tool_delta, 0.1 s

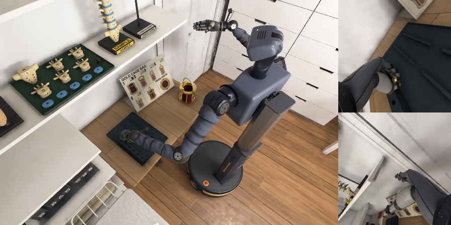R 215 718 1199, -82 4 -57, -56 9 82, 96, tips 15 -12 123, 21 106 124, 4 106 125, -13 107 122, -28 104 102. L -285 1213 604, -13 99 -11, 63 0 -77, 15, tips 15 -30 124, 24 -56 126, 6 -63 125, -10 -40 66, -21 -40 59. Base. Camera 2058, 0 82 57, 100 0 0

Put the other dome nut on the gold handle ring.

R500500500t500500500 L500500499500500500485t501489498i500500499m500505499r500500497l500500498 B500500500
